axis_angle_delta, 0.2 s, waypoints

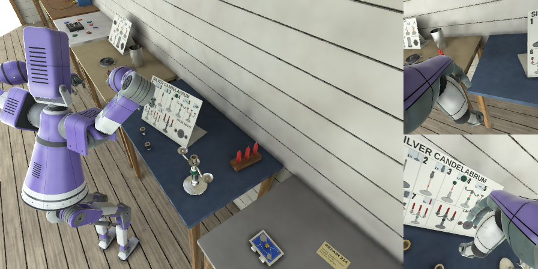R 387 -204 276, 0 0 -100, 81 -59 0, 46, tips 15 16 124, 24 77 125, 6 78 125, -10 41 66. L 381 265 253, 4 -34 -94, -100 -9 -1, 37, tips 15 -11 124, 15 -82 125, 6 -44 74, -10 -40 66. Base. Camera -386 -907 1035, 65 31 -70, 43 -90 -1

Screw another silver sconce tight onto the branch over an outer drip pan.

right position: 1.2 2.6 -1.8; rotation: 0.01 -0.03 1.00 9.2; thumb: 0.0 0.0 0.0; index: 0.0 0.0 0.0; ring: 0.0 0.0 0.0
left position: 0.0 0.0 -0.1; rotation: -0.77 0.58 -0.24 0.1; thumb: 0.0 0.0 0.0; index: 0.0 0.0 0.0; middle: 0.0 0.0 0.0; ring: 0.0 -0.1 -0.1
base: 0.0 0.0 0.0
